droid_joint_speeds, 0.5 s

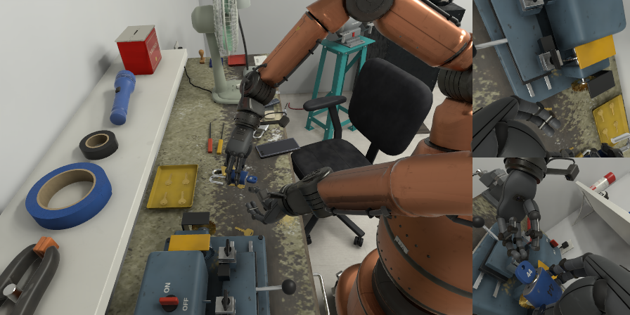R joints -4 49 -14 88 -115 -42 57, 579 -74 234, 13 21 -97, 39 89 24, 38, tips 7 24 106, 21 73 107, 2 76 110, -8 34 56. L joints 15 50 26 113 34 -14 75, 551 -1 221, 58 -79 -20, -7 -29 95, 28, tips 13 -19 104, 19 -60 105, 5 -60 105, -8 -34 55. Torso joints 202. Camera 546 473 768, 5 -75 -66, -100 -1 -7

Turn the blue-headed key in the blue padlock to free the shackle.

[-0.25, -0.18, -0.05, 0.01, -0.52, -0.31, 0.03, 0.71, 0.000, 0.000, 0.000, 0.000, 0.000, 0.000, 0.000, 0.000, 0.000, 0.000, 0.000, 0.000, 0.29, -0.13, -0.05, -0.30, -0.35, 1.02, -0.35, 0.65, 0.000, 0.000, 0.000, 0.000, 0.000, 0.000, 0.000, 0.000, 0.000, 0.000, 0.000, 0.000, 0.000]
